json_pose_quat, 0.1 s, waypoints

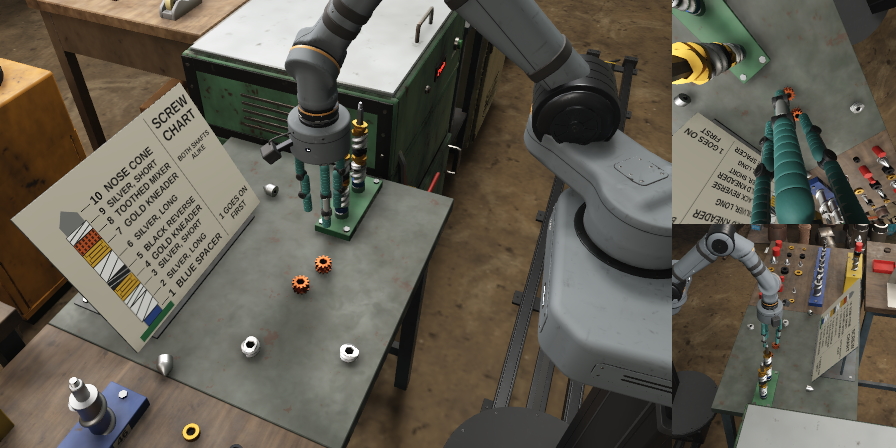R 528 -95 139, -2 -1 -100, -100 3 2, 47. Base. Camera 265 612 841, 23 -67 -70, -95 -32 -1
{"arm": {"position": [0.528, -0.095, 0.139], "rotation": [0.008, 0.695, -0.719, -0.003], "gripper": 0.047}, "base": [0.000, 0.000, 0.000]}

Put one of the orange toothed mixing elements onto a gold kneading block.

{"arm": {"position": [0.528, -0.074, 0.069], "rotation": [0.003, 0.706, -0.708, -0.001]}}
